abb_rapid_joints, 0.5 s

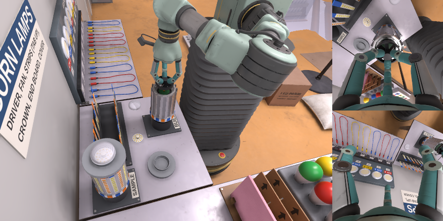R joints 128 4 -102 54 -103 133 92, 521 -21 1239, 0 0 -100, 0 100 0, 142, tips 0 -82 147, 71 41 147, -71 41 147. L joints 114 63 -101 126 -112 112 -63, 377 295 1018, 0 -1 -100, 1 -100 1, 16, tips 0 15 146, 14 -8 146, -14 -8 146. Torso joints 342. Base. Camera 450 822 1449, -11 -66 -75, -99 9 7
T_ROB_R: MoveAbsJ [128.1,4.2,-101.7,54.4,-103.2,133.2,92.0], vmax, fine, tool0;
T_ROB_R: g_MoveTo 142.1;
T_ROB_R: Set_thumb [0.0,-81.8,146.7];
T_ROB_R: Set_index [70.7,40.8,146.7];
T_ROB_R: Set_middle [-70.7,40.8,146.7];
T_ROB_L: MoveAbsJ [113.7,62.6,-100.8,126.2,-111.8,112.0,-63.1], vmax, fine, tool0;
T_ROB_L: g_MoveTo 15.9;
T_ROB_L: Set_thumb [0.0,15.4,145.5];
T_ROB_L: Set_index [14.1,-8.1,145.8];
T_ROB_L: Set_middle [-14.2,-8.0,145.7];
Set_torso [341.6];
Set_base [0.0,0.0,0.0];

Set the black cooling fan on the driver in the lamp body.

T_ROB_R: MoveAbsJ [128.1,4.2,-101.7,54.4,-103.2,133.2,92.1], vmax, fine, tool0;
T_ROB_L: MoveAbsJ [113.2,63.0,-101.1,126.6,-112.4,111.6,-62.9], vmax, fine, tool0;
T_ROB_L: g_MoveTo 1.4;
T_ROB_L: Set_thumb [0.0,0.9,137.7];
T_ROB_L: Set_index [-4.8,2.6,133.9];
T_ROB_L: Set_middle [3.8,2.1,134.7];
Set_base [0.1,0.1,0.0];
